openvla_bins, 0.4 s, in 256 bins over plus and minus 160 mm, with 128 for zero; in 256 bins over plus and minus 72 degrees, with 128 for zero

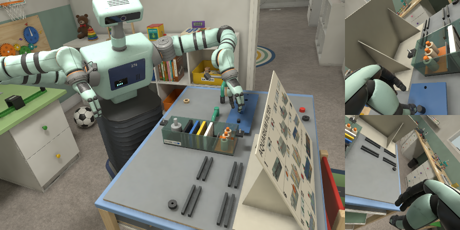R -261 -5 834, 12 84 52, 54 39 -75, 17, tips 12 24 105, 20 54 105, 5 55 106. L 249 -27 960, 15 88 44, -36 -37 86, 17, tips 12 -19 104, 13 -60 105, 5 -36 63. Base. Camera 1364, -11 -84 -52

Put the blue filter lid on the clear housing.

128 128 128 128 128 128 55 128 128 128 128 128 128 128 128 128 143 103 149 137 155 146 140 128 145 128 128 112 128 128 128 128 128 128 128
